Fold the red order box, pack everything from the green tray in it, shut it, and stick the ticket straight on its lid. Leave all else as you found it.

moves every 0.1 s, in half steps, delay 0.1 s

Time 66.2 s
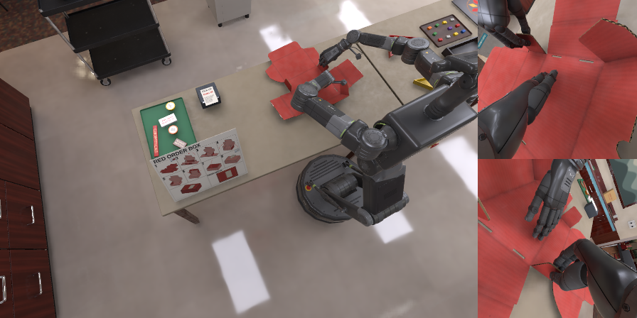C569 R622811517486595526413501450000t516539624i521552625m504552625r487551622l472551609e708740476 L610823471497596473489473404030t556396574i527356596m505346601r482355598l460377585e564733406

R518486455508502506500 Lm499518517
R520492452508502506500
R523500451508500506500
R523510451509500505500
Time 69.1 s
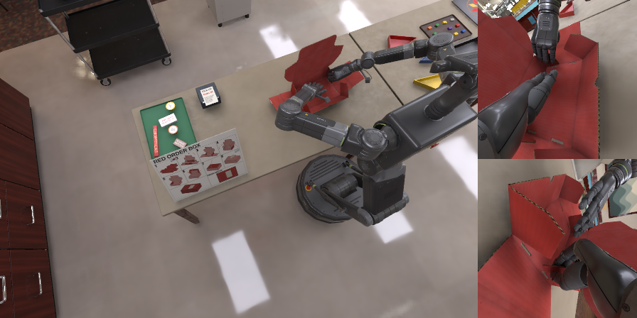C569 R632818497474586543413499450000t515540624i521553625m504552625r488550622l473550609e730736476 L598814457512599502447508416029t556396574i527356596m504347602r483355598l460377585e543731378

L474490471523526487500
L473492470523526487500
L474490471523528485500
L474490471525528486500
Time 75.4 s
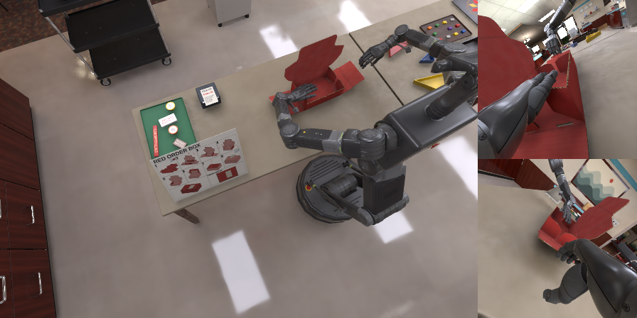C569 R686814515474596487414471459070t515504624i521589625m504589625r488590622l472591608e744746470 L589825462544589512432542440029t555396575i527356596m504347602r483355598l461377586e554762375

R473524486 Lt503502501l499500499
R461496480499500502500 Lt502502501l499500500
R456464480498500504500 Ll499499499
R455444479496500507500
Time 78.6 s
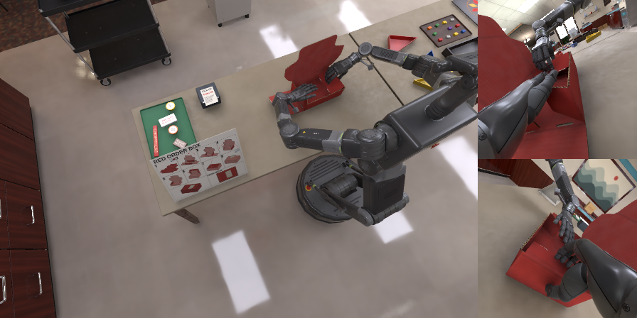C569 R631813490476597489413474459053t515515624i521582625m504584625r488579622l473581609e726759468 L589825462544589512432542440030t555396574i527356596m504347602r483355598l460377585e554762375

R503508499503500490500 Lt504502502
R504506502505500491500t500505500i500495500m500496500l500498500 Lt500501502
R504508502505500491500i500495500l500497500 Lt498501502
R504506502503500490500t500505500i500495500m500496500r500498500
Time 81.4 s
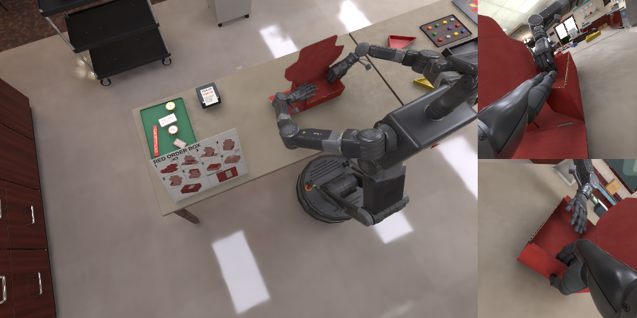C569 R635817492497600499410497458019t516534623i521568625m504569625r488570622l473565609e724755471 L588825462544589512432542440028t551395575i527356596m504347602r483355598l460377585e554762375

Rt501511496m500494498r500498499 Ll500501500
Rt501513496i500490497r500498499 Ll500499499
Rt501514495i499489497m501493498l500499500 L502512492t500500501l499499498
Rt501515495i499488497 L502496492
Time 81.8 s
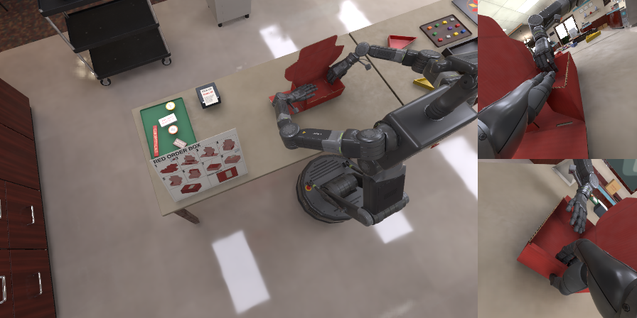C569 R635817492497600499410497458018t516535623i521567625m504568625r488568621l473564609e724755471 L588825462544589512432542440028t550395574i527356596m504347602r483355598l461378587e553762375

R503498499t501516494m500493498 L499476493497502501500t500500501l499499498e485480494
R508496493499494502500t502517494i500487497m500493498 L494454495499504511500t501501500e473458495
R512496486499486502500t502519493i500487496m500492498r500499500 L488438496498508521500t504501500
R514498485500482500500t502520493i500486496r500499500l500499500 L487432495497510528500t505501499l501500501
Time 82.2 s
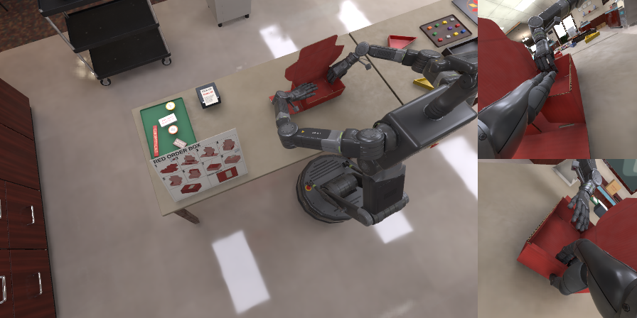C569 R636817491497600498411496455017t516534623i521567626m504567625r488567621l473563609e725755471 L587819461539591510428537441028t550395575i527356596m504347602r483355598l459377584e549754373

R514498487500482500500t501522492i499485496r500499500 L487434495496510529500
R514498487500484500500t500523491i499484495m500492498r500498500 L485434494496510529500
R514498487500484500500t500524490i499483494m500491497l500499500 L485436494496510529500
Ri500481494 L487436495496510529500e486432513
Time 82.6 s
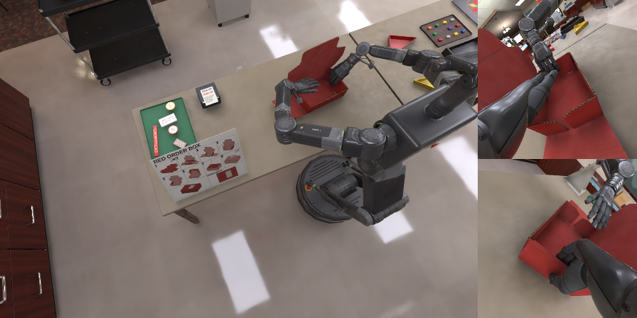C569 R639817489497600498417496444016t517535623i521567626m504566626r488565621l473563609e725755471 L583805460519598505418519446029t555396574i527356596m504347602r483355598l460377585e544741374

Rt500524490r500498500l500499500 L486440497495508527500
L490462497496504516500
R501498498 L497484496499502506500
hold
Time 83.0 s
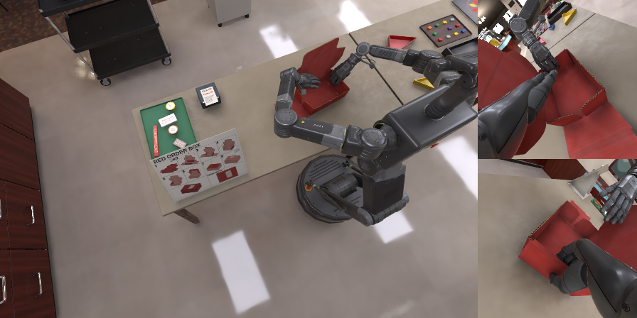C569 R640817488497600498419496442013t517536623i522565625m503564625r488563621l473562609e725755471 L580796460504600502414504450029t555396574i527356596m504347602r483355598l460377585e542732375

Ri499484495r500498500
hold
hold
R504498497 L503498499
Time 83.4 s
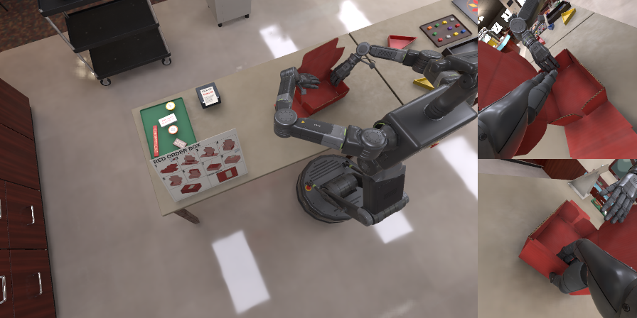C569 R640817488497600498419496442012t517537623i522564625m503564625r488562621l473561609e725755471 L580796460503600502414504450029t555396574i527356596m504347602r483355598l460377585e542732375

R505498496 L505498498
R504498497
hold
hold
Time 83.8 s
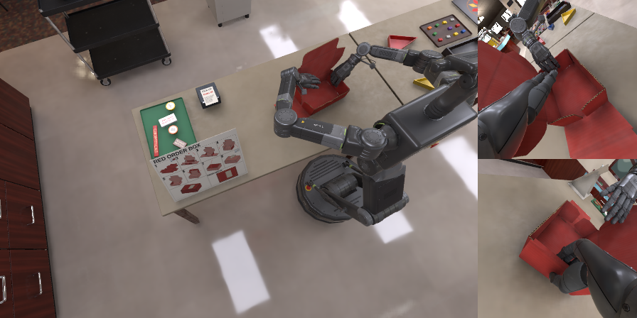C569 R640817488497600498419496442012t517537623i522564625m503564625r488562621l473561609e726755471 L580796460503600502414504450029t555396574i527356596m504347602r483355598l460377585e542732375

hold
Rt499522490m501494498r500498500 Lt504502501i499502502
Lt519518511i498506507m500506506r500502502
Lt522547529i496520519m500517514r502511510l502503504
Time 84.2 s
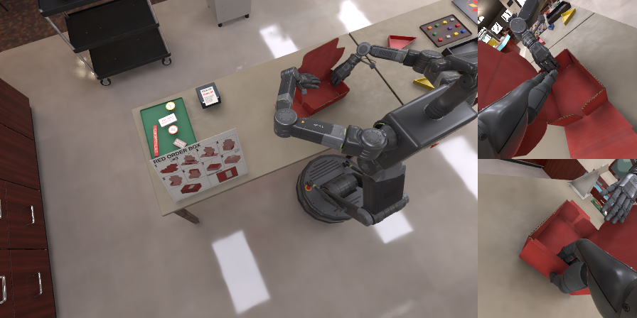C569 R640817488497600498419496442011t517537623i522564625m504563625r488562621l473561609e726755471 L580796460504600502414504450030t557397575i527357597m504347602r483355598l460377585e542732375

Lt502575544i495529523m500533520r503518515l505507507
Rr500497499 Lt460591541i496530520m500537517r504525517l509513513
Lt444574524i498519510m499524509r503525514l509515513
Lt455545507i499510505m499514504
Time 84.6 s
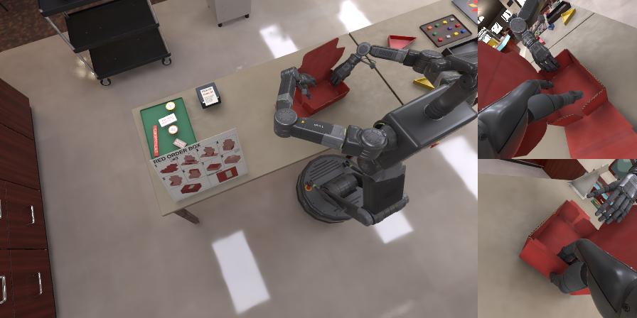C569 R640817488497600498419496442011t517538623i522564625m504563625r488561621l473561609e726755471 L580796460503600502414504450079t554480623i522388621m504383624r486377615l467386595e542732375

Lt476520498m500507501r501512505
Lt489509497l501502502
L493498492t494497500i500503501m500507500r500507501l501503502
L468500475502500496500t497489501i500509502m500511500r500511500l502507504
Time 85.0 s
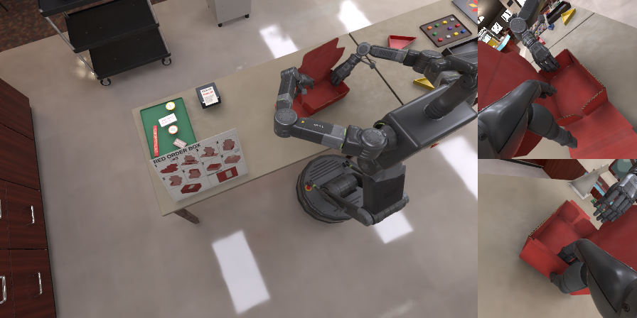C569 R640817488497600498419496442011t517538623i522564625m504563625r487561621l473561609e726755471 L580796460503600502414504450096t517511623i521394624m504393625r487393622l471395602e542732375

L442504452504500493500t499486501i500514501m500512500r500512500l501509505
L420506436505500489500i500513500m500512500r500512500
L410506426508500488500i500504500m500505500r500505500l500507503e482508426
L406506425508500488500i500503500m500505500r500505500l500504502e487504426
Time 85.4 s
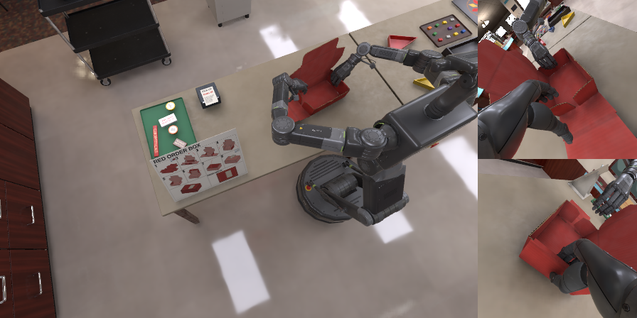C569 R640817488497600498419496442010t517538623i522563625m504563625r487561621l473561609e726755471 L567797449509599505414511450073t515497627i521409625m504407625r487407622l472404607e538734360

L408506426506498488500i500501500m500501500l500504501e492506437
L410510426505498487500t500501500i500506500m500504500e496506446
L414520431505500489500t500499500i500501500m500501500
L426542444505500489500t500493500i500502500m500502500l500498499
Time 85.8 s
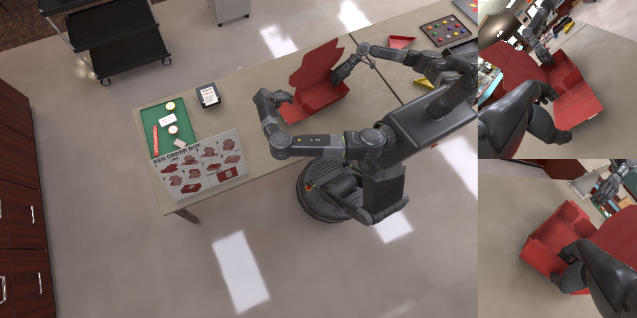C569 R640817488497600498419496442010t517538623i522563625m504563625r487561621l473561609e726755471 L547799434518598511416521450071t515497625i521412626m504410625r487410622l473411609e537736348

L445560458505500489500t500501500i500498500m500500499
L466564474504500493500t500501500m500500499
Rt498521490m500496499r501497499 L484552487503500495500m500499500
L496526495m500500501
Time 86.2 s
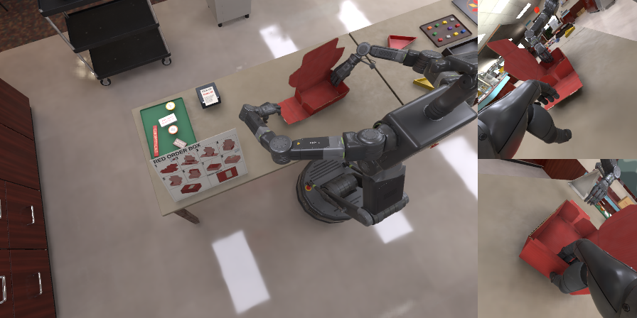C569 R640817488497600498419496442010t517538623i522563625m504563625r487561621l473561609e726755471 L537811426525596515418529451070t515496625i521411626m504411625r487410622l473412610e539744351

hold
L503498499
hold
hold
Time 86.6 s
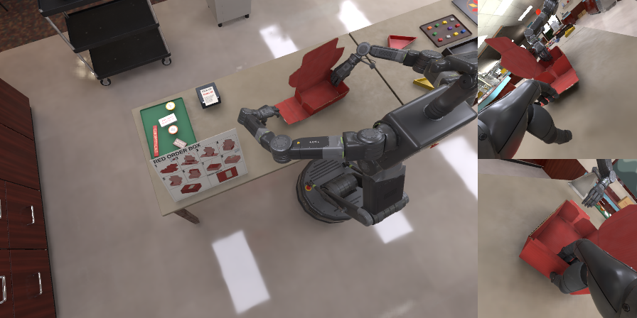C569 R640817488497600498419496442010t516538622i522563625m504563625r488561621l473561609e726755471 L536814426526595515418530451070t515496625i521411626m504411626r487410622l473412610e539744351

Rt499514495i499491497m500497499r500498499
Rt500503499i500498500m500499500r500499500
Rt500499500i500501500m500501500r500501500l500501500 L503496499
Rt500499500i500502500m500502500r500502500l500502500
Rt500499500i500502500m500503500r500503500l500503500
hold
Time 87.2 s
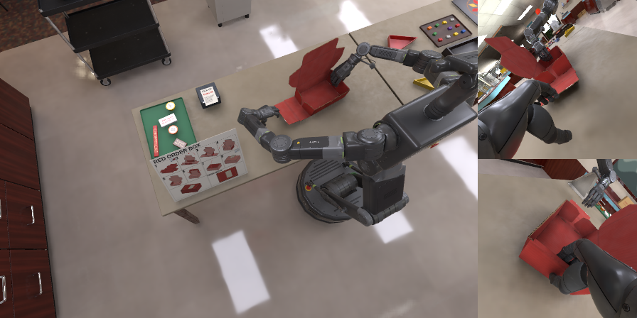C569 R640817488497600498419496442015t517536623i521566625m504565625r488563621l473563609e726755471 L536814426526595515418530451070t515496625i521411626m504411626r487410622l473412610e539744351

R499500497501502498500t500498500i500502500m500502500r500503500l500503500
R493510492503510495500
R489522487505516496500t499498499i500502500m500501500r500502500l500502500
R492528489502512496500t499499499m500501500
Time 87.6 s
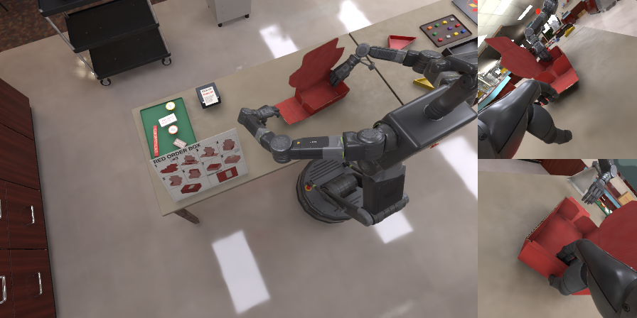C569 R638819487500600500415499447021t516531623i521568625m504567625r488566621l473566609e726756470 L536814426526595515418530451070t515496625i521411626m504411626r487410622l473412610e539744351

R498526495t498496501i500499500m500499500l500502500e494504499
Rt500502500i499497499m500498499r499496501l500497500
R504500500t501511498i499493498m500496499r499500500l500497500
R508496502t502521494i499489497m500494498r500498500
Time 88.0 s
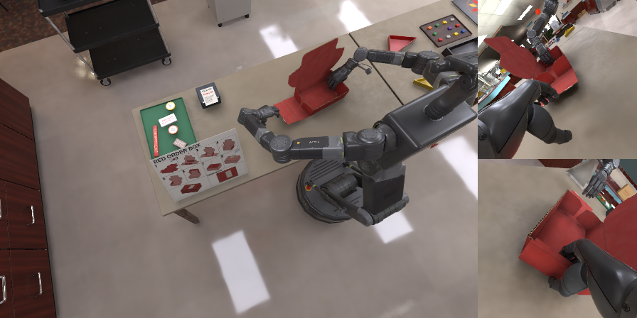C569 R638822486501600499414500449021t515530624i521566625m504567625r487565622l473565609e725756470 L536814426526595515418530451070t515496625i521411626m504411626r487410622l473412610e539744351

R507496504t503528490i500486496m500492498r501495499
R507496504t502523491i500486496m501492497r501497499
Ri500485496m501491497r500496499l500499500
R506496501t502521491i499485495m501491497r500496499l500498500
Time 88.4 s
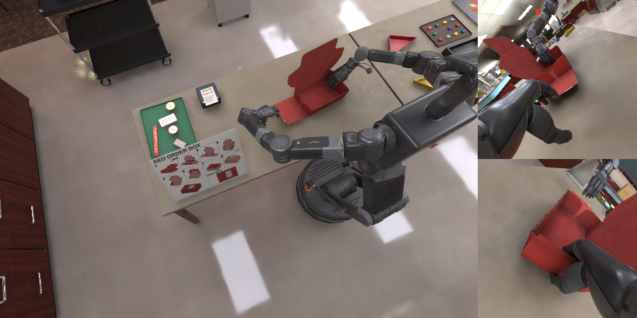C569 R639822487500600500414500449010t516538622i521563624m504563624r488563621l473564609e726756470 L536814426526596515418530451070t515496625i521411626m504411626r487410622l473412610e539744351

R508496502r500497499
R506496501l500498500
hold
hold
Rt502519492i500487496m500493498r500498500l500499500 L502514501496502507500
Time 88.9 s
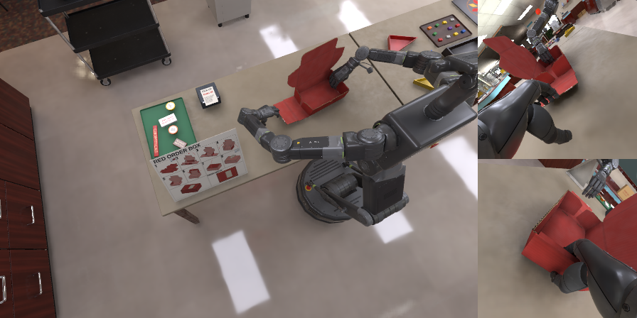C569 R640822487500600499414500449006t516540622i521561624m505561624r488562620l473561609e726756470 L536814426526595515418530451070t515496625i521411626m504411626r487410622l473412610e539744351

L503530504492502516500
L504536505490502520500e502498514
Rt502520492i499486495m500492497r500497499l500498500 L506532505492502516500e502496514
L520520510495500511500
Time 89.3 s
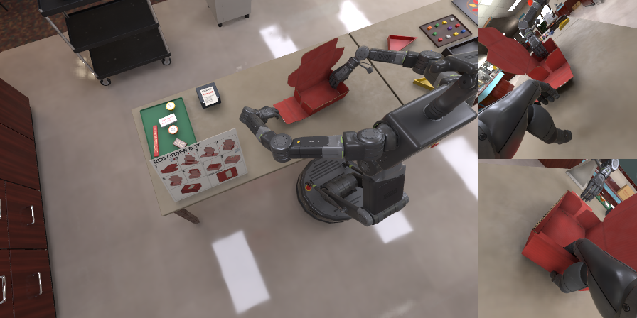C569 R640822487500600499414500449005t516540622i522560624m505561625r488561621l473561609e726756470 L536820426516598509415518451070t515496625i521411626m504411626r487410622l473412610e540744354

L532504516499500502500
L529482513508500488500
Rt502521490i499487495m500493497l500499500 L522468509515500476500m500497500
L528456515514500478500m500494500
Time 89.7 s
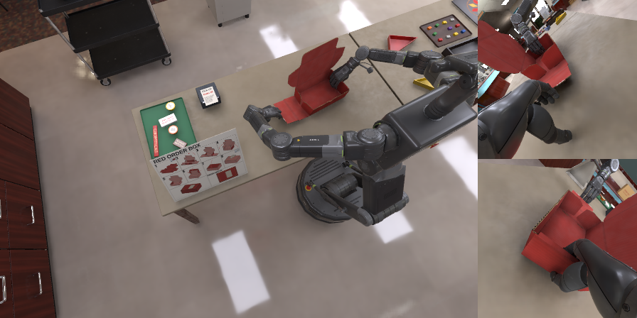C569 R640822488501600500414500449004t516540623i521559624m504559624r488560620l473559609e726756470 L540820429519598511415522451068t515496625i521411626m504416626r487410622l473412610e540745353

L541448521508502484500m500493500
L550444526506502488500
L552442527506500488500
L555448528508500484500m500498499
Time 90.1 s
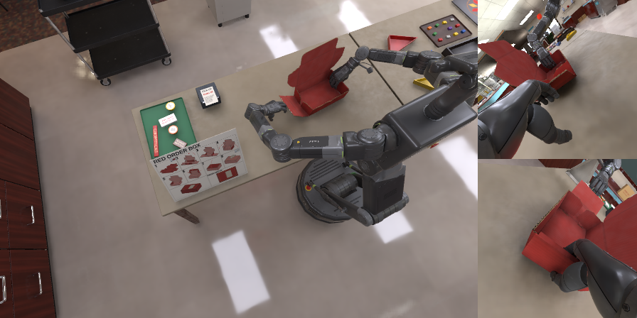C569 R640822487501600499414500449004t516540622i521559624m504559624r488560620l473559609e726756470 L549809434531594517419535454071t515496625i521411626m504409626r487410622l473412610e539744352

Rt501521491l501498500 L560454533512500481500
L568464535514500478500e511530505
L570472538515500476500m499500500e519548507
L576484541516500474500m500501500e527564514
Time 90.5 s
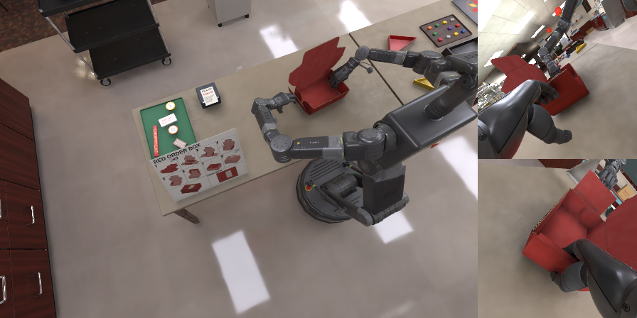C569 R640822487501600499414500449004t516540623i521559624m504559624r488560620l473558609e726756470 L562800441544586525425550457071t515496625i521411626m504409625r487410622l473412610e541749352

L576492541515500472500e536574523
L571500537516500470500e544578523
L564508533518500469500e552578525
L555518528516500472500m500501501e553572527
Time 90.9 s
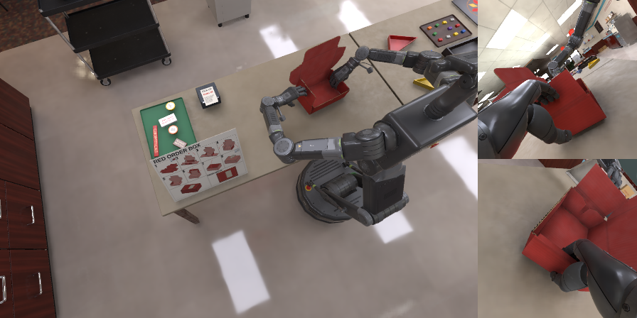C569 R640822487500600499414500449004t515540623i521559624m504559624r488560620l473558609e726756470 L578799450561572534438570464070t515496625i521412626m504410625r487410622l473412610e550765357

L544522523513498480500i500498500m500500501r500499500l499496499e548556525
L537520519504500497500e528528516
L533516515492500516500t500501500m500499500r500501500
L524514510484500528500t500499500i500501500r500501500
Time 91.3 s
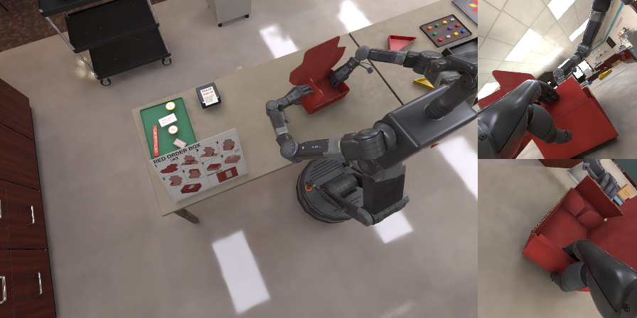C569 R640822487501600499414500449004t515540623i521559624m504559624r488559620l473558609e726756470 L587803456567563538445577469070t515496625i521410626m504411625r487409622l472409609e556772361

L517514506481500533500m500501500r500503500l500502501
L512516506483500534500t500497500i500501500
L509518505484500532500t500489500i500504500m500504500r500504500l500504501
L506516501484500530500t501480499i500510500m500506500
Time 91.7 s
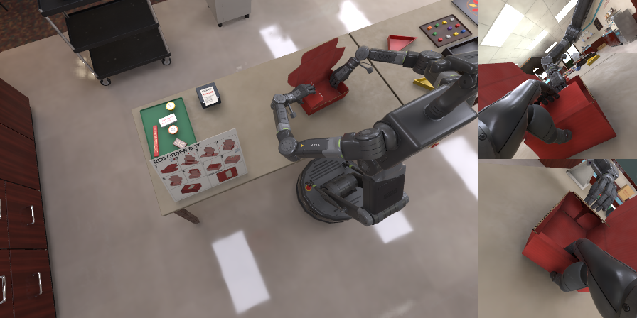C569 R640822487501600500414500449004t515540623i521559624m504559624r488559620l473558609e726756470 L590807457550581529429558459068t515495625i521411626m504411625r487412622l472410609e552767362

L503514499486500527500t501474497i500514500m500509500r500504500l500504500
L503512499487500520500t501484499i500508500m500506500
L504510500489500517500t500488498i500508499m500509499r500506500l500505500e491480513
L505510498492500516500t500497499i500504499m500506499r500508500l500507500e493482514
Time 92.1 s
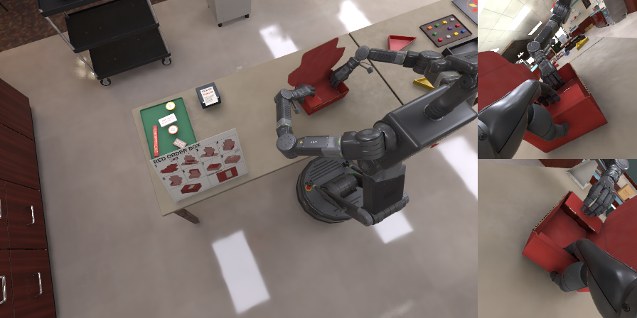C569 R640822487501600500414500449004t515540623i521559624m504559624r488559620l473558609e726756470 L589811457535592520421540454049t516482624i521419626m504417625r487416622l472415609e550762364

L505512498493500514500t499500500i500503500m500505500e496488512
Rr500500501l500499499 L503512499492500512500t500501500i500501500m500503500e499492511
L501512498492500512500m500501500e499492511
L499510497495500511500t501495500i500503500m500503501r500504500l500504500e497490510
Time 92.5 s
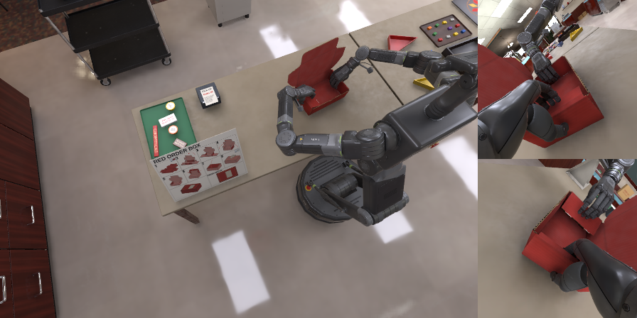C569 R640822487501600500414500449004t515540623i521559624m504559624r488559621l473558609e726756470 L589813457525596514417529452045t515482624i521422625m504421625r487424622l472422609e549760366

Rr500498499 L498508495495500511500t500495500m500504500e498492508
L498508495495502511500i500504500m500505500r500504500l500504500e498494508
L498506495495502509500t500496499i500504499m500505499r500501500l500503500
L498508495494500508500t500496500i500504500m500505500r500501500l500503500
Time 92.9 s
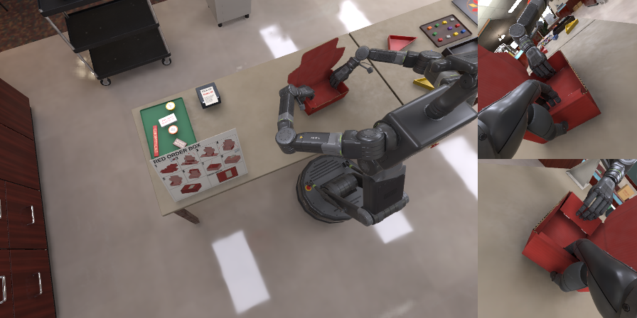C569 R640822487501600499414500449004t515540623i521559624m504559624r488559621l473558609e726756470 L588814457518598511415521452039t515479624i521425625m504424625r487427622l472426609e548758368

L498506495494500508500r500501500l500503500
L497504496494500508500t500497500i500503500
L497504496494500508500t500496500i500504500m500504500l500503500
L498506495495500509500t500496499r500501500l500503500
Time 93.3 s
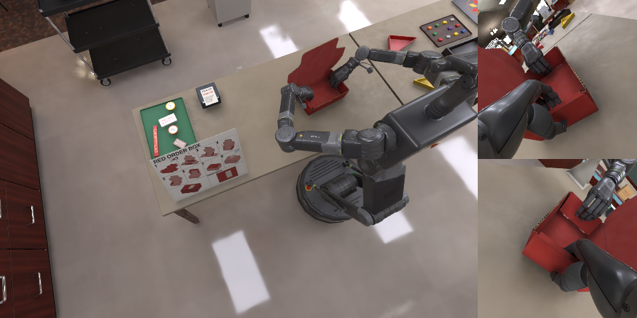C569 R640822487501600499414500449004t515540623i521559624m504559624r487559621l473558609e726756470 L588815456512599507414514451033t515476624i521428625m504428625r487428622l472429609e548756369

L496504494495500509500t500496500m500504500
L496504494495500509500t500496499i500503499m500504499l500503500
L496504494495502506500i500504499r500501500
L496502495495500504500t500497499m500504499l500502500
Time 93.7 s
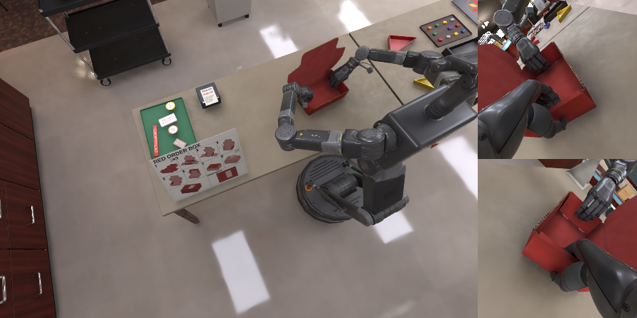C569 R640822487501600499414500449004t515540623i521559624m504559624r487559621l473558609e726756470 L587816455506600504413507450026t515471623i521430625m504430625r487429622l472432610e548755370

L496500495497500505500t500496499i500504500m500504500r500501500
L496500495497500505500t500496499r500501500
L494500495t500495499i500504499r500501500l501501500
Lt500495499i500505499m501505499r500502500l501502500
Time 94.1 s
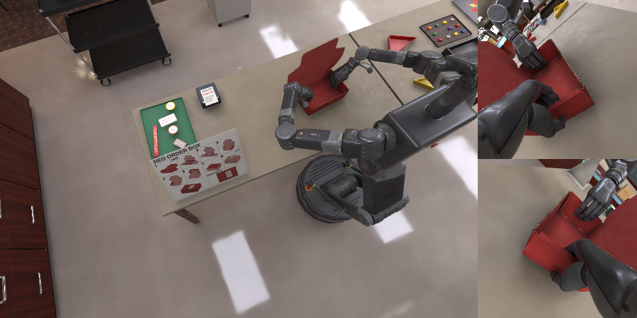C569 R640822487500600499414500449004t515540623i521559624m504559624r487559621l473558609e726756470 L586816455503600502413503450020t516468622i521433625m504432625r487430622l472434610e548755371

L496498495t501494499i500506499
L497498496501500498500t501494499i500506499m500505499r500502500l500502500
Lt501493499i500507499m500506499r500502500
Lt500492498i500508498m500507499l500502500
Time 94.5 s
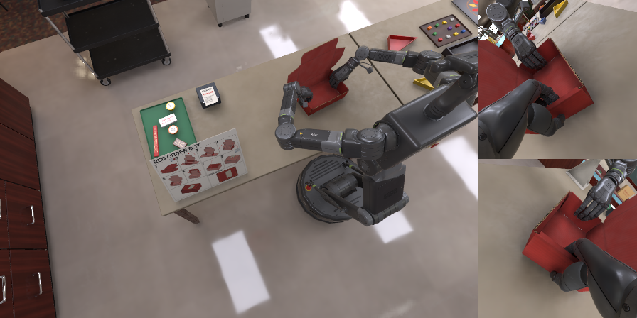C569 R640822487500600499414500448004t515541623i521559624m504559624r487559621l473558609e726756470 L585817455503600502413504450015t516464622i521434625m504434625r488432622l473436610e547755370

Lt501491497i499509498m500507498r500502499
Lt501489496i499510497m500508498r500502499l500503500
Lt501487495i499510497
Lt501486495i500511497m501508497
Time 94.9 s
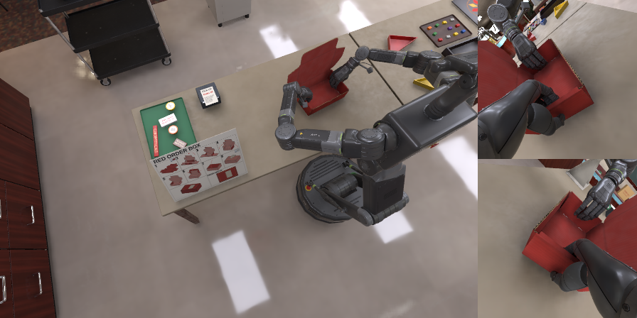C569 R640822487500600499414500448004t515541623i521559624m504559624r487559621l473558609e726756470 L585817455504600502413504450014t516464622i521435625m504435625r488434621l472437610e547755370

Lt501485495m501508497l501503499
Lt502484494i500512497m501509497r500501500
Lt502483493
L499498497t502482492i499513496m500509497r500501500l500502500
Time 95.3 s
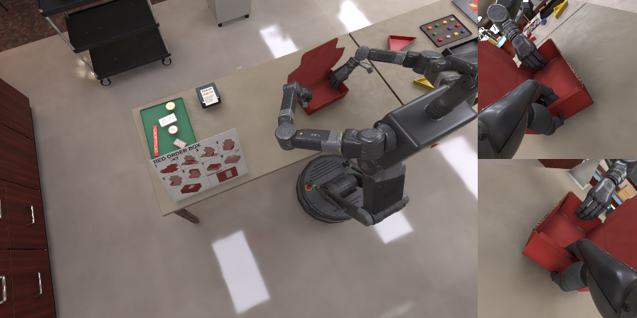C569 R640822487500600499414500448004t515541623i521559624m504559624r487559621l473558609e726756470 L585817455504600502413504451012t516463622i521437625m504436625r488435621l473438609e547755370

Rt501520491m500492497l501499500 Lt502480492m500509497r500501500l500501500
hold
Lt502479491i500514495m500510497r500502500l500502499
hold
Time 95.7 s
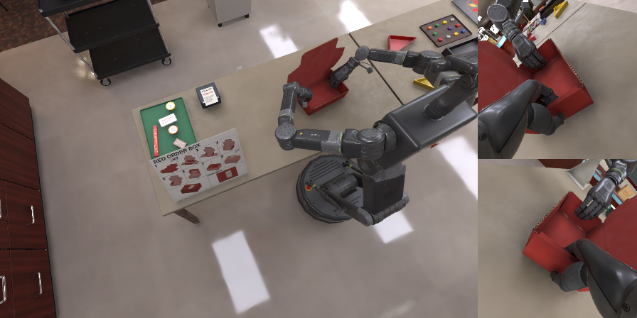C569 R640822487501600500414500449004t515540623i521559624m503559625r487559621l474559609e726756470 L585817454504600502413504451009t516461622i521438625m504437625r488436621l473438609e547755370

hold
Lt502484493i499510497r500501500
Lt501493498i499504499m500503499l500501500
Lt500501500i500499500m500499500r500499500l500499500
Lr500498500
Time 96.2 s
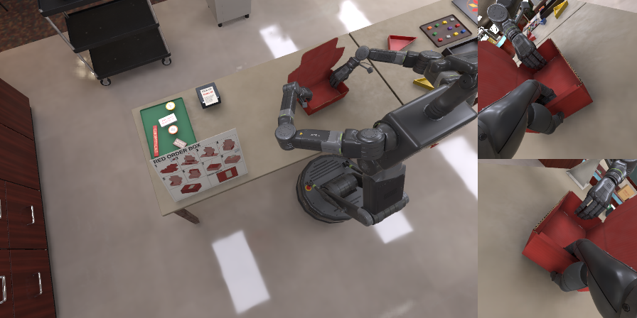C569 R640822487501600499414500449004t515540623i521559624m503559625r487559621l474558609e726756470 L585817454504600502413504450005t516460622i521440625m503440625r488438621l472439609e547755370

Lt500501500i500498500m500498500r500497500l500497500
Lt500501500i500498500m500498500r500496500l500497500
Lt500502500i500497500m500497500l500497500
Li500498500r500499500
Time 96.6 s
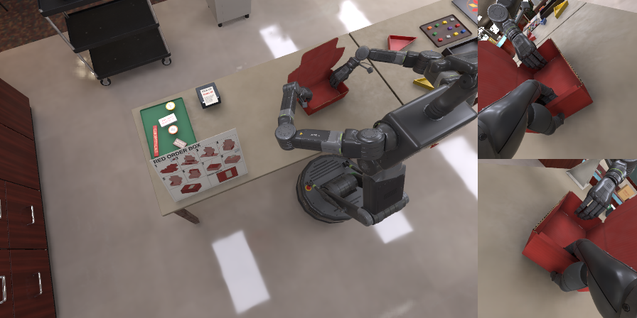C569 R640822487501600499414500449004t515540623i521559624m503559625r487559621l474558609e726756470 L585817454504600502413504450010t516462622i521438625m503437625r488434621l473436609e547755370

Li500501500r500502500
Lt500504501i500501500m500499500r500501500l500496500
Lt500506501i500498500m500498500r500500501l500496500
L508506502498500504500t500508502i500496501m500497500r500497501l500495500
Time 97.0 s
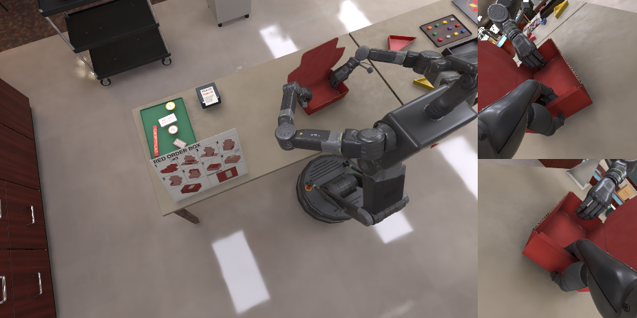C569 R640822487500600499414500449004t515540623i521559624m503559625r487559621l474558609e726756470 L585817454504600502413504450014t516465622i521437625m503435625r488435621l473433609e547755370

L517518506496500507500m500498500r500498501l500498500
L517524506t500506501i500496501m501497500r500497500l500497500
L507524504t500502500i499500500m501501500r500501500l500501500
L501516498i500501500r500501500
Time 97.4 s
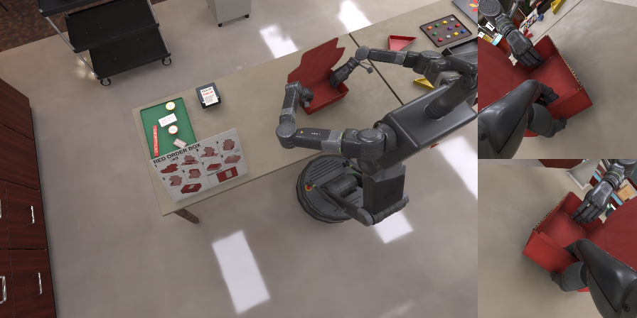C569 R640822487500600499414500449004t515540623i521559624m503559625r487559621l474558609e726756470 L587821456500600500413500450026t515473624i521432626m504432625r488432622l473429609e549756373

Lt500499500i500502500m500501500
L497498496r500503500l500503500
Rt500520491m501492496r501498499l499499499 L496496495t500491498i500505498m500502499r500505500l500505500
L496496495t500498500i500504500m500504500r500504500l500503500
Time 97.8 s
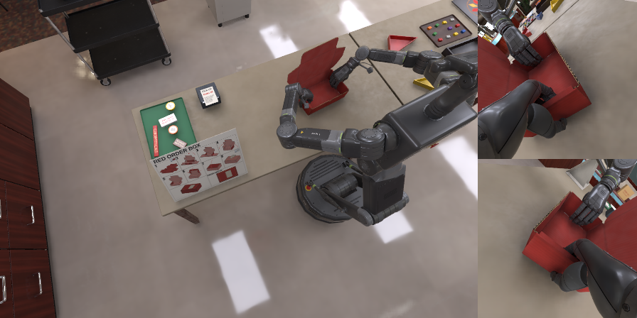C569 R640822487500600500414500449004t515540623i521559624m503559625r487559621l474558609e726756470 L587822455500600500413500450024t515472624i521434626m504433625r488434622l473432609e549757372

L496496495t500497500i500504500r500505500l500505500
L496496495t500505501m500504501l500504500
L496496495i500503500m500504500r500503500
Lt500497500m500501500
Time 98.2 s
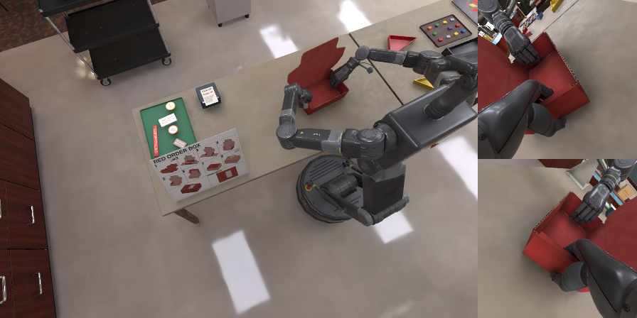C569 R640822487501600499414500449004t515540623i521559624m504559625r488559620l473558608e726756470 L586822455500600500413500450017t515471624i521439625m504438625r488440622l473438609e549756372

Lt501485496i500507497m500502498
Lt502478493i499510496m500504498r500503499l500503500
Lt502479492i499511496m500505498r500504499l500504500
Lt502479491i499513495m500505498r500504499
